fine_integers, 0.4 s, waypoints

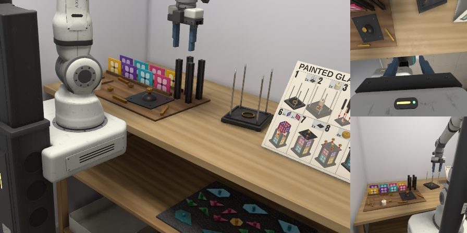R 386 -118 291, 0 -1 -100, 0 -100 1, 56. Base. Camera -669 -1005 626, 70 60 -39, 67 -74 6
38563,-11813,29129,31326,-15,-27,5560,0,0,0

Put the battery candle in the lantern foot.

40739,2846,23860,31424,-13,3,5560,7,-5,5
